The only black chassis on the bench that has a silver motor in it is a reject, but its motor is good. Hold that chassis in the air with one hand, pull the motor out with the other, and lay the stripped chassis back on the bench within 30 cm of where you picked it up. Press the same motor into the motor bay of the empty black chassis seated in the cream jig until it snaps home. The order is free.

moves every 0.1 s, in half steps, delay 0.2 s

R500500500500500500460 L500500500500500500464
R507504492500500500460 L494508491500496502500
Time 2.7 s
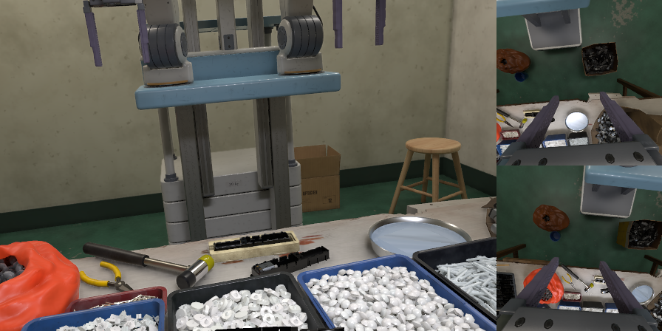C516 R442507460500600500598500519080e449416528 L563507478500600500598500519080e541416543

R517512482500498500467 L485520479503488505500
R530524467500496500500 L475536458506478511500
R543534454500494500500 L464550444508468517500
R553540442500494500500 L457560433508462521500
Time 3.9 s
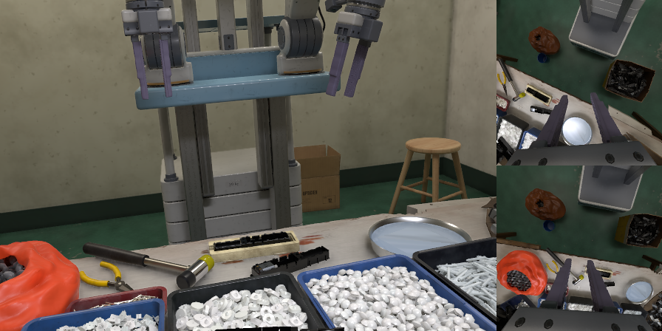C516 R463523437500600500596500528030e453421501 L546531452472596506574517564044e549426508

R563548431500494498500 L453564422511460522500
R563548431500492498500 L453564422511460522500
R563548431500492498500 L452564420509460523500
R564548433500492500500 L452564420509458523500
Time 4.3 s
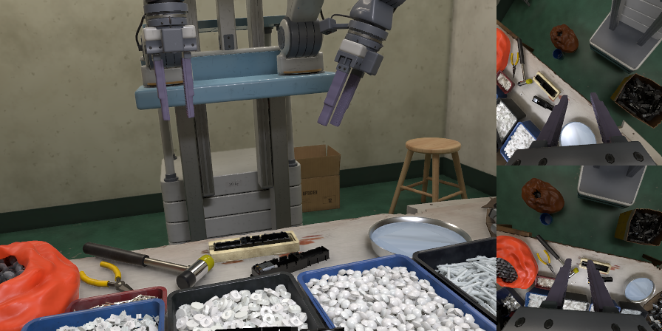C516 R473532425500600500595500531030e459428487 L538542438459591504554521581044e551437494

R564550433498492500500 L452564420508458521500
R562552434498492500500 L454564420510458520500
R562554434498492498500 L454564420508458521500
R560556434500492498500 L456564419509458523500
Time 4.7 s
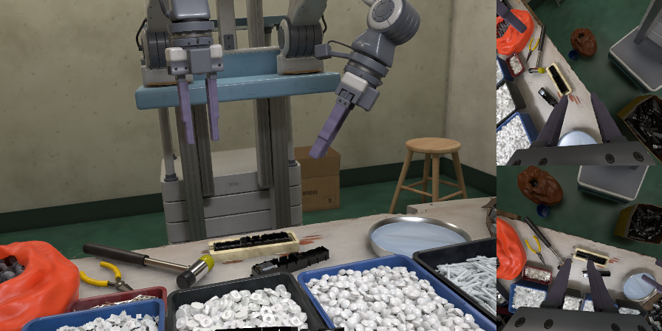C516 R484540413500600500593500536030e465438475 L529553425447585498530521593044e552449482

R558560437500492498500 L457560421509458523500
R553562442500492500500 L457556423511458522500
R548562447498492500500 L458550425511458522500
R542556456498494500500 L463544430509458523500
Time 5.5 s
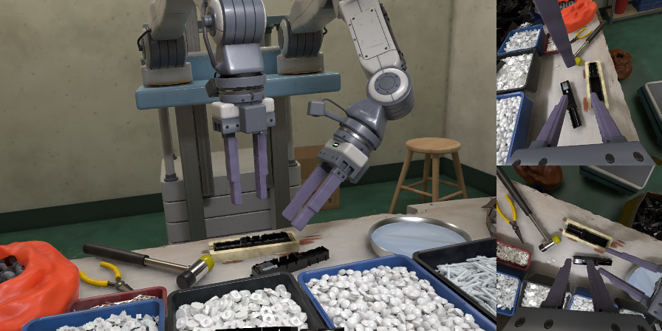C516 R501559395499600501590500544030e476467458 L515571399433571478478509597044e551476468

L481512461507470515500
L489506476504480509500
hold
L499500496500496502500
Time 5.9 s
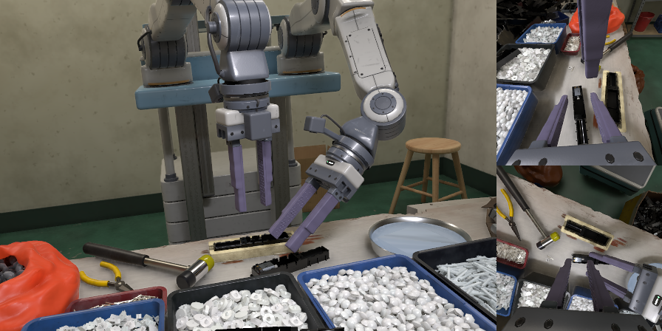C516 R502560394500600501590500544030e477471457 L511574391431565468458501591044e549484466

L500500498
hold
hold
L489514496
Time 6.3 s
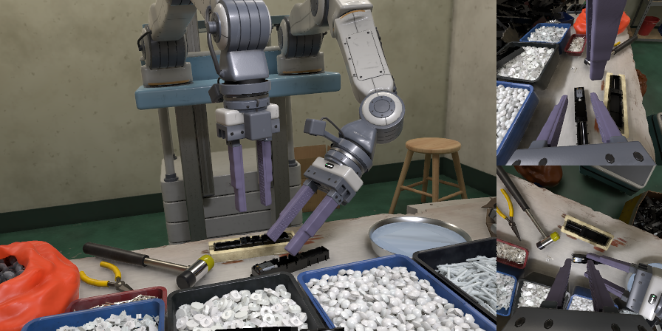C516 R502560394500600501590500544030e477471457 L511575390432564466455500589044e548485466

L480528492
L476540491
R500500502 L479542490
L486534493
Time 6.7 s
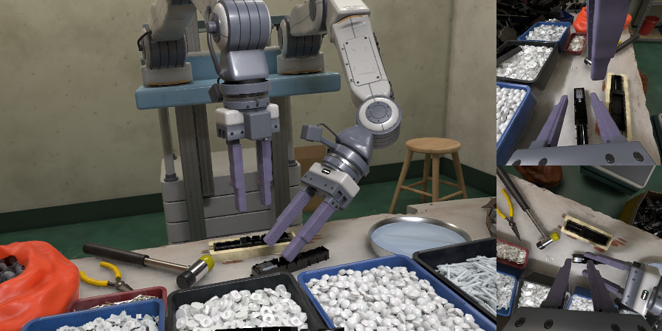C516 R502560394500600500590500544030e477471457 L509578389431564466456500590044e548487466

L491524496
L495512497
hold
L500502500
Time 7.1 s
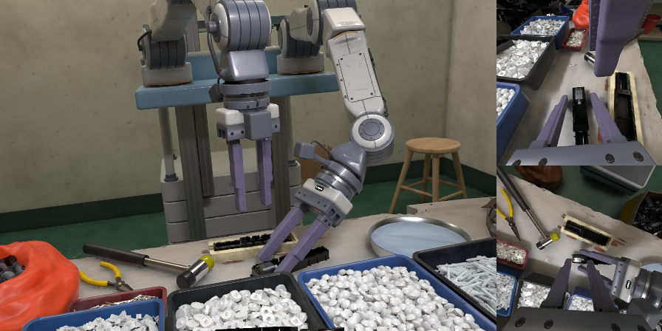C516 R502560394500600500590500544030e477470457 L506583388431564466456500590044e546493465

hold
L500500500500500500460
L500500500500500500460
L500500500500500500464
hold
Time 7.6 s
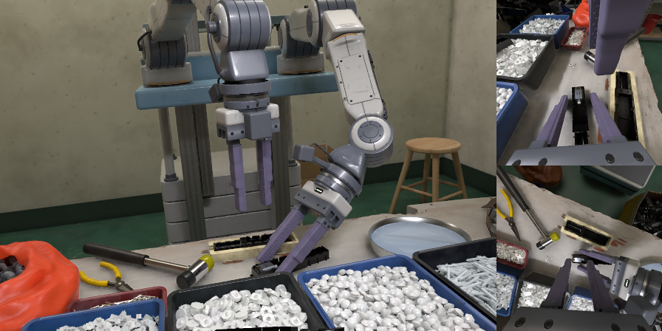C516 R502560394500600501590500544030e477470457 L506584388431564466455500590036e546494465

L500498500
L500490500
L498478502
L497458507
L495444513
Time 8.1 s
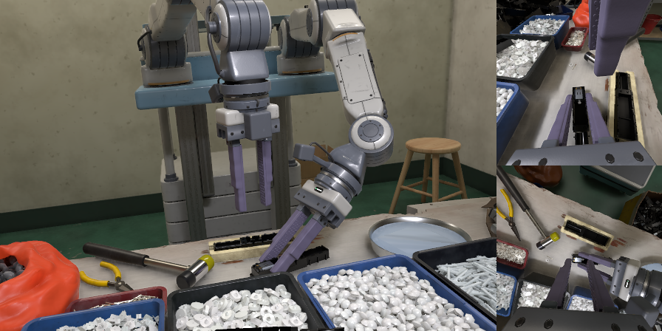C516 R502560394500600501590500544030e477470457 L506583388431564466455500590025e546494465

L490432522
L486430532
L486440532
L487456527
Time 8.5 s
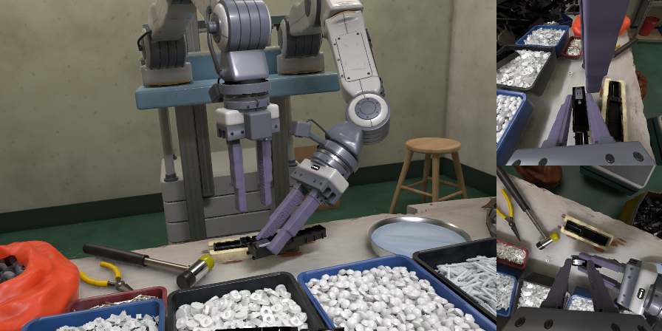C516 R502560394500600501590500544030e477470457 L505573390432564466455500589025e545484466

L494474518
hold
hold
L500500500
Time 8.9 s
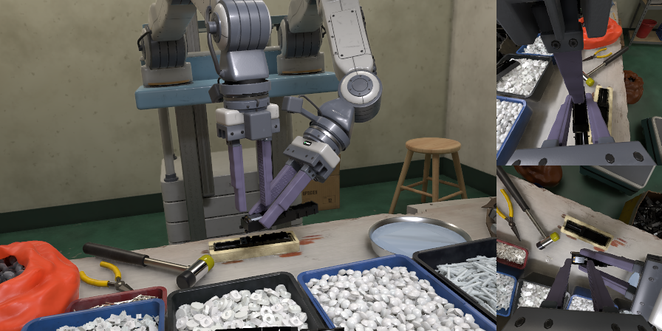C516 R502560394500600501590500544030e477470457 L503566395432564466455500590025e544474468

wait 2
R498502500
R498506500
R498510502
R498512502
R498512502
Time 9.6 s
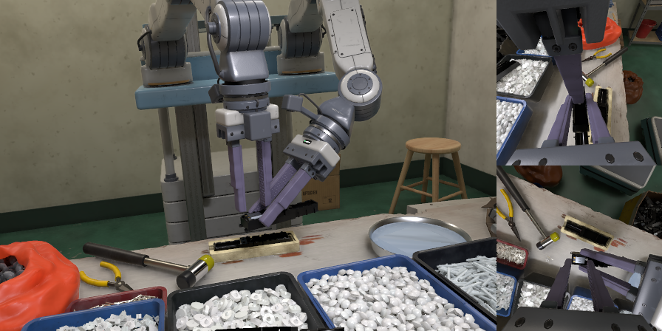C516 R502561394500600500590500544030e477470457 L503566395431564466455500590025e544473468

R500512500
R500512500500500498500
R500512500
R500512500
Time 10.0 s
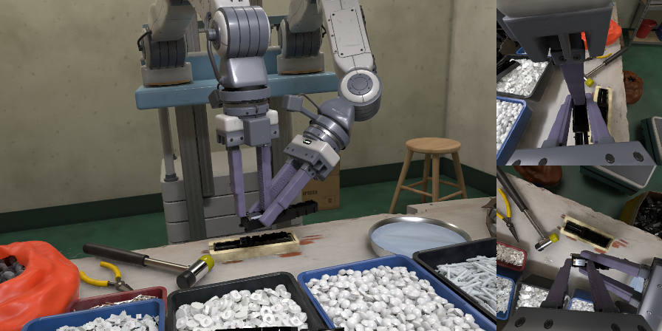C516 R502563394500600501590500544030e477471457 L503566395431564466455500590025e544473468

R500512500
R500512500
R500512500
R500498500 L500498500
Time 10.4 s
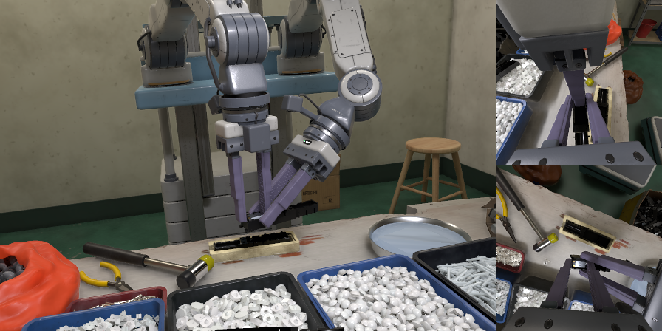C516 R502565394501600500590499544030e477472457 L503566395432565466455500589025e544473468

hold
hold
L500498500500500500500
L500500500
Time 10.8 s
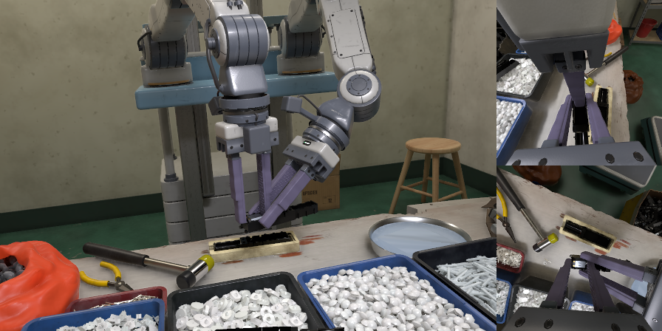C516 R502565394500600500590500544030e477472457 L503566395432565466455500590025e544474468

hold
R500500500500500500470
hold
hold
hold
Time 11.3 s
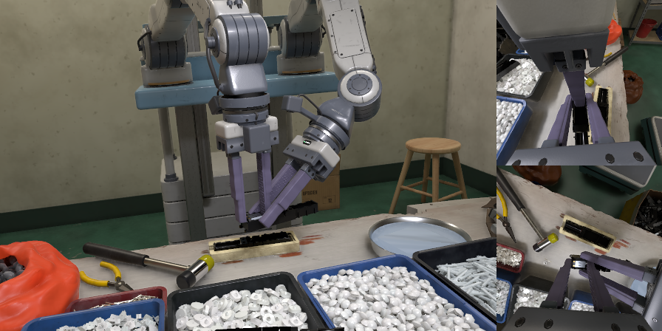C516 R502565394500600500590499544024e477472457 L503566395432565466455500590025e544473468

R500496500
R500486500
R500476500
R500468500
R500460502500500500500
R502448502
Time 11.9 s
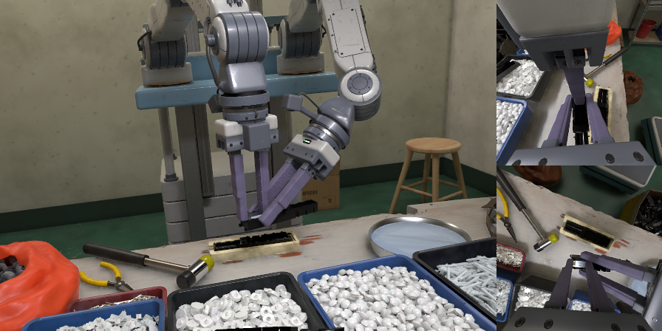C516 R502564394500600500590500544024e477471457 L503565394431564466456500590025e544473468

R500448500
R500472500 L500500500
hold
hold
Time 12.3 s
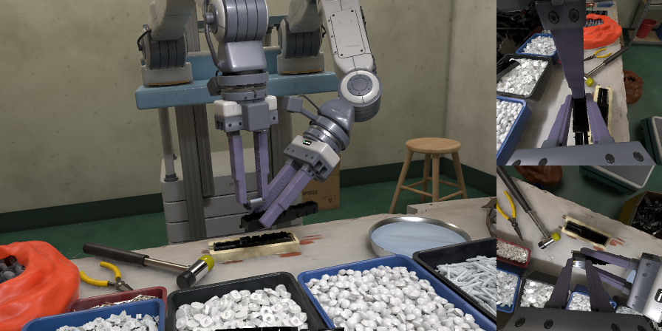C516 R502557394500600500590500544024e477467458 L503566395432565466455500590025e544474468

hold
L505514487
L511530473
L515556464
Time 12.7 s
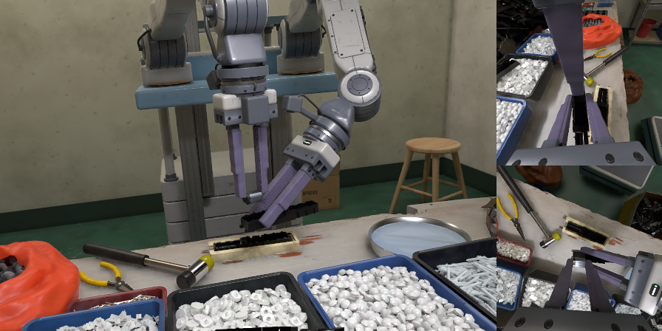C516 R502555394500600500590500544024e477467459 L503566394432565466455500590025e544473468

R500500500500496500500 L515570464
R500500500500474500500 L511572475
R500500500500444500500 L507562486
R500500500500410500500 L503544495
